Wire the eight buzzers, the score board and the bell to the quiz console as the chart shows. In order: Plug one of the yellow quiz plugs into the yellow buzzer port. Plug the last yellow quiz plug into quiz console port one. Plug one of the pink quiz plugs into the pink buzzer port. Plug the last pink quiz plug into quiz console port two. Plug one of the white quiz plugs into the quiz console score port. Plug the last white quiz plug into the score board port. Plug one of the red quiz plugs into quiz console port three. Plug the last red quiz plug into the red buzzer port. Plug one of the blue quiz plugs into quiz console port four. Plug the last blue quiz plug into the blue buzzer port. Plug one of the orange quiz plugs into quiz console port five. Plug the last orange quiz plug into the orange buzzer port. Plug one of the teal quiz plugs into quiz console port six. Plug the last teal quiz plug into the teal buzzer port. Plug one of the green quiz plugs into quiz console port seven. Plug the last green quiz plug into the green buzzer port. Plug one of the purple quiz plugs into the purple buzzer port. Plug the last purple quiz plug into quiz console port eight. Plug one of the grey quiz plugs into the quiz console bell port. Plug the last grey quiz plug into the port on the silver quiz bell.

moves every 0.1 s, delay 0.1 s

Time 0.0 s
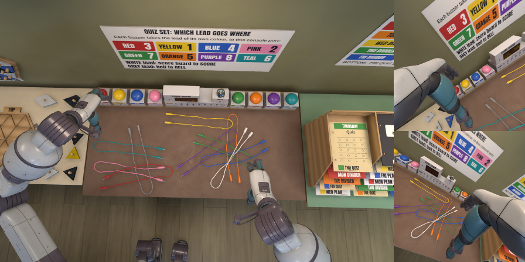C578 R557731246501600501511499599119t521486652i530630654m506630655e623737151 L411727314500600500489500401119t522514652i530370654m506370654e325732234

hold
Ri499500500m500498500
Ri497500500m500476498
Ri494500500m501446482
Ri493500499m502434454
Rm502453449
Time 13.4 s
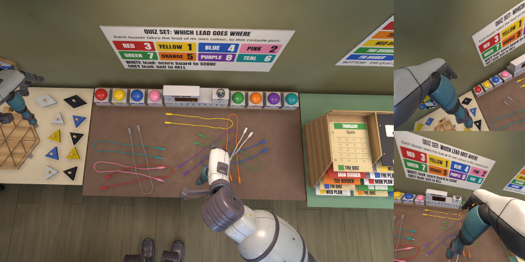C578 R515705263476597510537499593084t521486652i522625654m508554593e602690162 L382675312501600500497500400083t521514652i522374654m508446593e319696226

hold
hold
hold
hold
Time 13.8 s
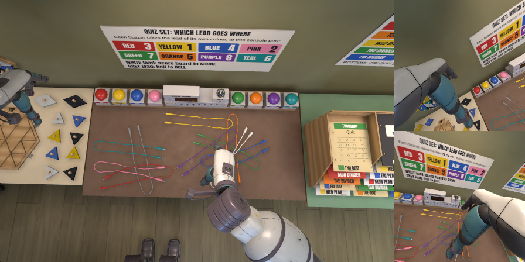C578 R515706264476597510537500593084t521486652i522625654m508554593e603690162 L382675312500600500497500400083t521514652i522374654m508446593e320696226

hold
hold
hold
hold
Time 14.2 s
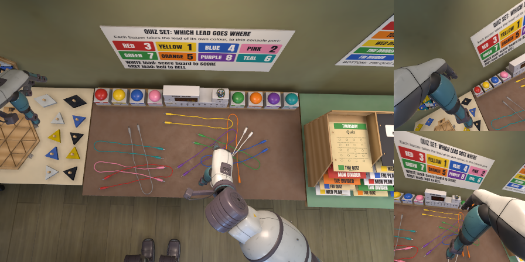C578 R516706263476597510537500593084t521486652i522625654m508554593e603690162 L383675312500600500497500400083t521514652i522374654m508446593e319696226

R495508505500499500500t500502501i499497501
R492518511500498501500t500505501i500494500
R488531519501497502500t500509501i500491500
R485539524501497502500t500511501i500491499
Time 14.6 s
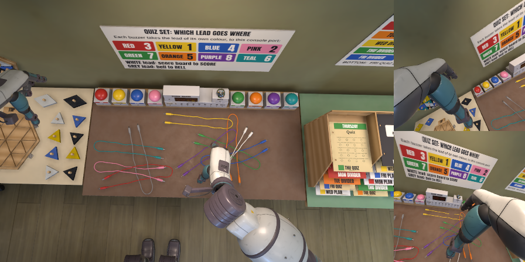C578 R513712267475596510535500594076t521490653i522618655m508554593e601693164 L382675311500600500497500400083t521514652i522374654m508446593e319696226

R483544527501496503500t500511501i500491500
R482545528501496503500t500507499i500490500
R482545527502496503500t500505499i500489496e490521515
R481545527502496503500t500506499i501489490e489520516
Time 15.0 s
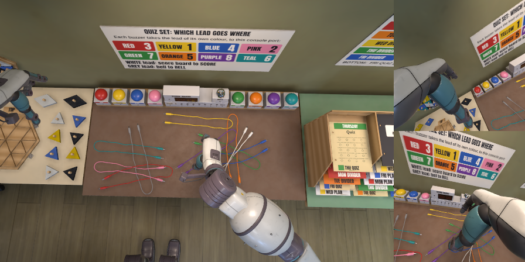C578 R505732280470595509529500596055t522503654i522602652m508554593e597702171 L383675312500600500497500400083t521514652i522374654m508446593e319696226

R482545527502496503500t500509500i502491486e488520516
R482546527501496503500t500509498i503492485e487523517
R482546528502496503500t501510492i502491491e486524517
R482546528502496503500t502511484i501491496
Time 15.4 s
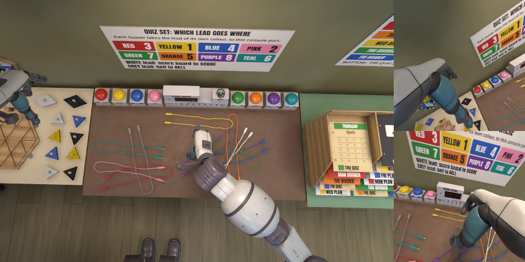C578 R497750291466594507523501597036t523516649i525590636m508554593e592711178 L383675312500600500497500400083t521514652i522374654m508446593e319696226

R482545527502497503500t502510482i501490499
R483545527502497503500t501509488i501494500
R482546527501496503500t500508495i501495500
R482547527501496503500t500509499e480522516
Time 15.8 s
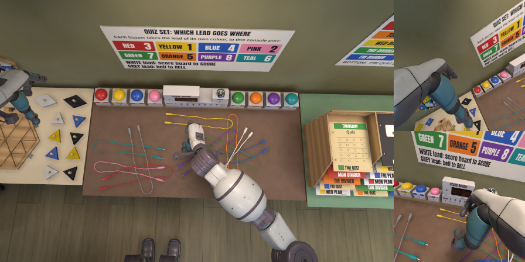C578 R490768302462592506517501598019t524528634i526581635m508554593e585721185 L383675311500600500497500400083t521514652i522374654m508446593e319696226

R482546527501496503500
R483545527502496503500
R483544526502496503500
R484540525502497503500t500501500
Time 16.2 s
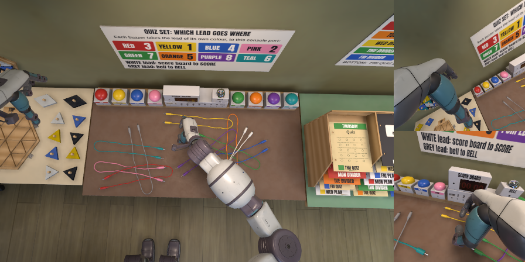C578 R483784311458591504512501599014t524533634i526580635m508554593e575730192 L383675312500600500497500400083t521514652i522374654m508446593e319696226

R486530522501498502500t500501500e480514515
R490520516t500502500e485508512
R494509509t500500499i500498499
Rt500503498i500495498m500500497
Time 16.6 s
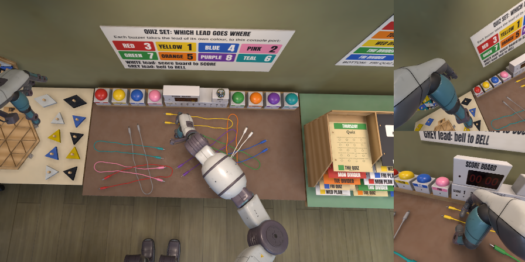C578 R479793318456590504510501600012t524535633i526580635m508554593e568734197 L383675312500600500497500400083t521514652i522374654m508446593e319696226

Rt500500499i500499500m500500501
R501500500t500501501i500502501m500500501
Rt500500501
hold
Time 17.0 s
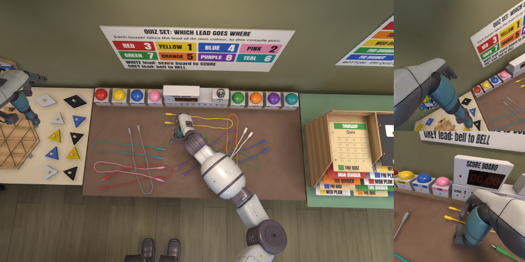C578 R479793318456590504510500599011t524536633i526579635m508554593e568734197 L383675312500600500497500400083t521514652i522374654m508446593e319696226

Rt500499500i499502500
R496502503500504500500t500498500
R492505505500508500500
R487508507501511500500i500501500
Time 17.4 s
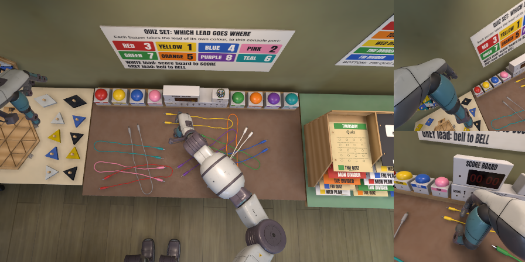C578 R477794319456590507517500599013t524535633i526581635m508554593e567736198 L383675311500600500497500400083t521514652i522374654m508446593e319696226

R485509509501513500500
R485510509500514499500
R485509509500514499500
R485510509501514499500
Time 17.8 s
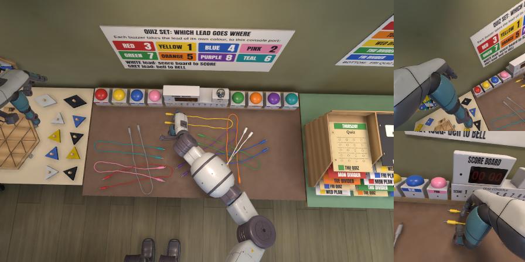C578 R471798323459590515535500594013t524535633i526582635m508554593e559743200 L383675312500600500497500400083t521514652i522374654m508446593e319696226

R485510509501513499500
R487512508501511499500
R489514505500509500500e482510506
R493516500
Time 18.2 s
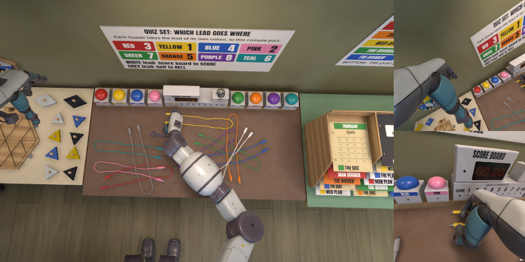C578 R467803326461590521548500588013t524535633i526582635m508554593e550748203 L383675312500600500497500400083t521514652i522374654m508446593e319696226

R496513497
R499513497
R499511499
hold
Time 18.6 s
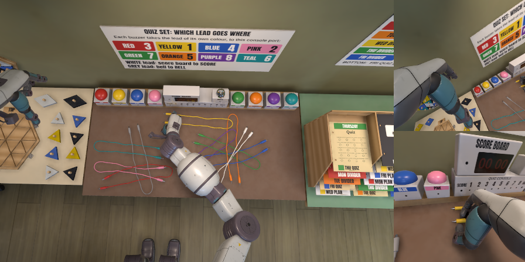C578 R466806326461590522549500587013t525535632i526582635m508554593e549750202 L383674311500600500497500400083t521514652i522374654m508446593e319696226

hold
hold
Rt499499502
hold
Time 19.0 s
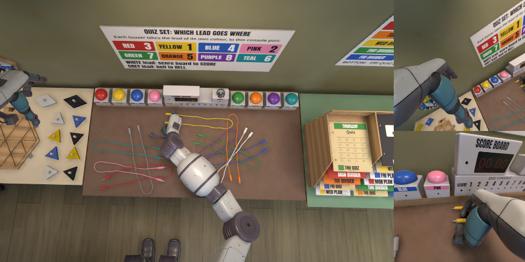C578 R466806326461590522549500587013t525535632i526582635m508554593e549750202 L383675311500600500497500400083t521514652i522374654m508446593e319696226

R499507500
R499503500
R501500500t498499502i499501501
R504500500t498498502
R505503500i499500501
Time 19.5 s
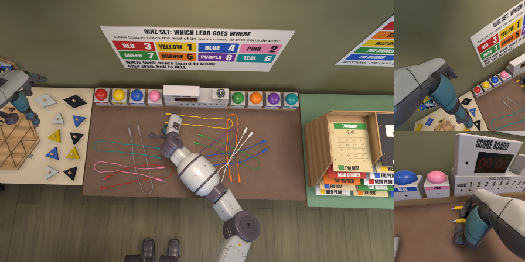C578 R467805326461590521549500587013t524535634i526582635m508554593e549750202 L383675312500600500497500400083t521514652i522374654m508446593e319696226

R503509499
R501511499i500499500
R501511499
hold
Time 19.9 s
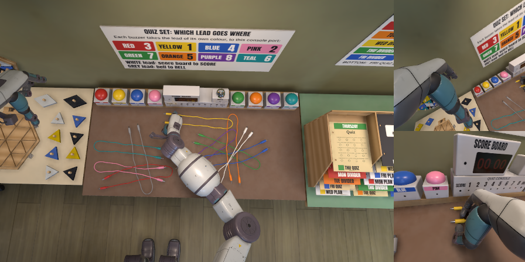C578 R467806326461589522549500587013t525534633i526582635m508554593e549750202 L382674311500600500497500400083t521514652i522374654m508446593e319696226

Rt497499501
hold
Rt498500501i500498500
R501507499t499504500i501495500
R501503499e502498501
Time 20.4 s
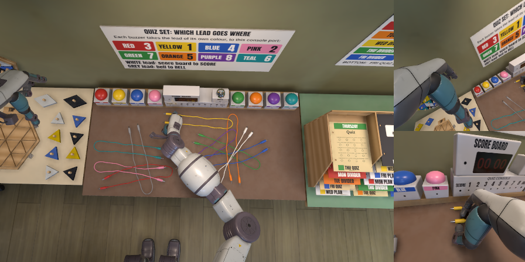C578 R467806326461590522549500587012t526535633i526580635m508554593e549750202 L382675311500600500497500400083t521514652i522374654m508446593e319696226

R501502500i500496500
Rt498503500i500496500
Ri500496500
Rt499502500i501496500
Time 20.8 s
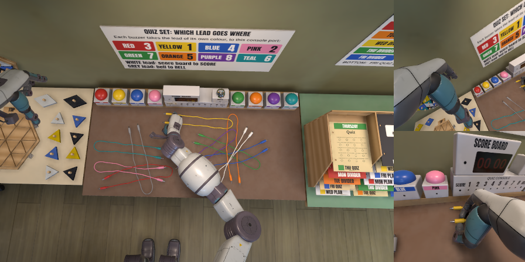C578 R467806325461590521549500587005t525539633i527574635m508554593e550750202 L383675311500600500497500400083t521514652i522374654m508446593e319696226

Rt499503501i500496501
Rt499503501i500496501
Rt499504500i500495500
Rt499501500i500497499
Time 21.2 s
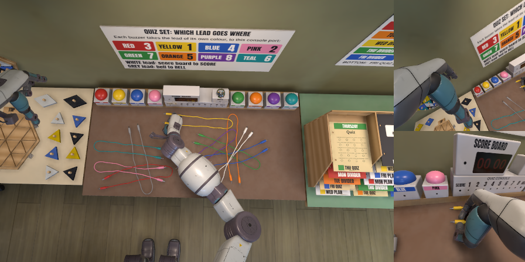C578 R467806325461590521549500587000t525542633i527570636m508554593e550750202 L383675311500600500497500400083t521514652i522374654m508446593e319696226

Rt500502499i501497498m500500499
R501502500t500505497i501494496m500499496
R501499500t500508496i501492495
R501494500i501493497m500500496
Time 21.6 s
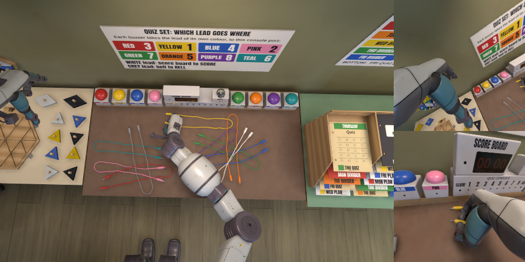C578 R468805325461590521549500587000t525542632i528568634m509554589e550750202 L383675312500600500497500400083t521514652i522374654m508446593e319696226

R500488501t500507498m500500496
R500484499t500504499i501496499m500500496
R502480493i500497499m500500496
R505477485m500500496e516491494
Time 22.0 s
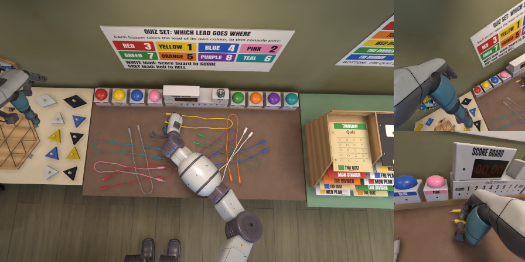C578 R468798324461590522549500587000t524543633i527568636m509554584e552748202 L383675312501600500497500400083t521514652i522374654m508446593e319696226

R509475476m500500496e522490489
R510476470i501496498m500500496e525490485
R510481472t501505498i501495497m500501497e522492485
R507486479t501506498i501494497e516494489
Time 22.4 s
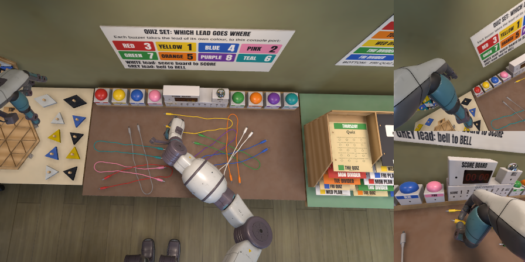C578 R472789313462590522549499587000t525543633i527568635m509555579e561744196 L383674311500600500497500400083t521514652i522374654m508446593e319696226

R504493489499500500500t501507497i501494496m500502499e509496495
Rt501508497i502493496
R500500500t500505498i501495497
Rt500503498i500497498
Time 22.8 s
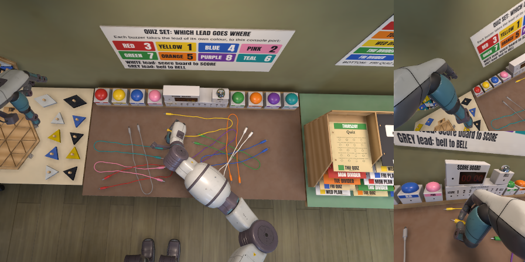C578 R472788311462590522549500587000t525543633i528568636m509556579e563743195 L383675312500600500497500400083t521514652i522374654m508446593e319696226

Ri500497498
hold
hold
hold
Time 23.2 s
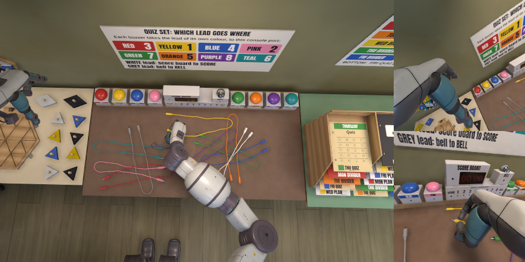C578 R473788311462590521549500587000t525543633i527568635m509556579e563743195 L383675312500600500497500400083t521514652i522374654m508446593e319696226

hold
hold
hold
hold
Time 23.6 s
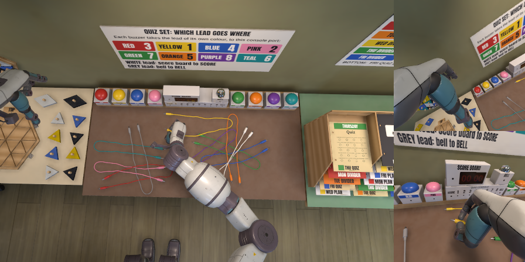C578 R473788311462590521549500587000t525543633i527568635m509556579e563743195 L383675312500600500497500400083t521514652i522374654m508446593e319696226

hold
R493499503498504501500 L494510500499498499500t500499500i500502500e490500494
R484497506496507502500 L488522499497495497500t500496501i500505500e481501487
R473494510494511504500 L478537499495491495500t500492501i500507500e477511483
R466492513492515506500t501505499i501496498 L473545498494489494500t500490501i500506499e479521481
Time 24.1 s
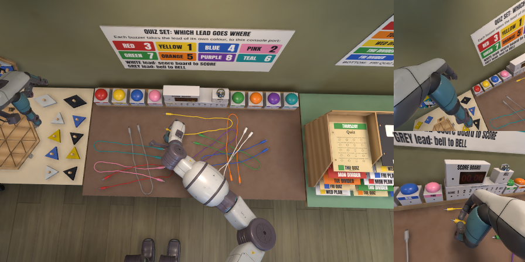C578 R469787313461590521554504584000t525543632i527568635m509556579e557745200 L380680311503600498501498400077t522511652i522382656m508446593e314697222

R463494513491517507500t501506498i501495497 L470552498493488493500t500489500i500506498
R463492514491517507500i501494497 L471551498493487493500t499490500i499506499
R464493513491517507500t501507497i501493496 L471552497493487493500t499490500i499508500
R463495512492517508500t501508497i501492496e454503524 L472552496494487492500t500490500i500510496
